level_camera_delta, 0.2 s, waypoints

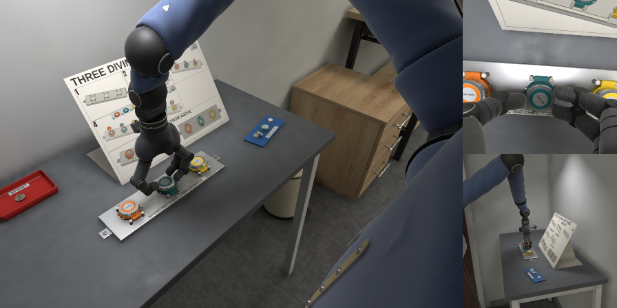R -170 593 582, 0 100 0, 68 0 74, 37, tips 0 -31 159, 15 28 160, -15 29 160. Base. Camera 1511, 0 65 76, 100 0 0

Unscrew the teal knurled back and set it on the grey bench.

R499501499500500500504t500498500i500503500m500503500 B500500500
